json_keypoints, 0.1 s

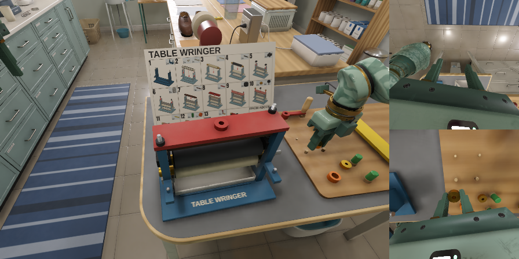R 574 -304 79, 0 -1 -100, 43 -90 1, 26. L 496 463 287, 0 1 -100, 100 5 0, 54. Base. Head 7 45. Camera 178 10 500, 70 8 -71, 12 -99 0
{"right": {"points": [574.4, -302.6, 198.7, 564.1, -282.8, 78.6, 584.0, -324.5, 78.9]}, "left": {"points": [496.7, 462.3, 406.6, 533.0, 465.2, 286.4, 459.3, 461.5, 286.7]}, "base": [0.0, 0.0, 0.000], "head": [0.117, 0.791]}

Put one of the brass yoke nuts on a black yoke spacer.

{"right": {"points": [575.2, -299.2, 252.2, 563.3, -286.1, 132.2, 585.5, -314.9, 132.3]}, "left": {"points": [496.8, 462.3, 406.4, 533.1, 465.2, 286.3, 459.4, 461.5, 286.6]}, "base": [0.0, 0.1, 0.000], "head": [0.118, 0.791]}
